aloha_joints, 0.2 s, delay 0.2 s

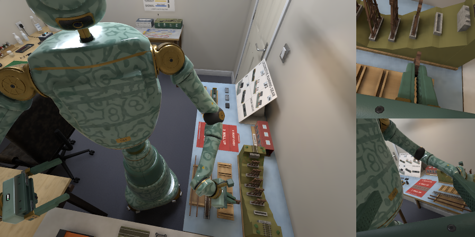R joints 24 51 -25 108 -68 94 -102, 322 -155 1258, -32 95 -7, 95 31 -5, 110. L joints 24 35 -53 79 27 -101 -37, 439 412 907, 29 67 -68, 92 -40 1, 5. Torso joints 525. Base. Camera 580 147 1726, -63 14 -76, 25 97 -3
[0.416, 0.616, -0.918, 1.372, 0.468, -1.759, -0.652, 0.05, 0.412, 0.894, -0.444, 1.890, -1.195, 1.647, -1.783, 1.00, 0.525, 0.000, 0.000, 0.000]

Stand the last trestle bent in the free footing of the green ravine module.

[0.557, 0.697, -0.880, 1.286, 0.547, -1.650, -0.857, 0.00, 0.413, 0.893, -0.445, 1.890, -1.196, 1.647, -1.783, 1.00, 0.525, 0.000, 0.000, 0.000]
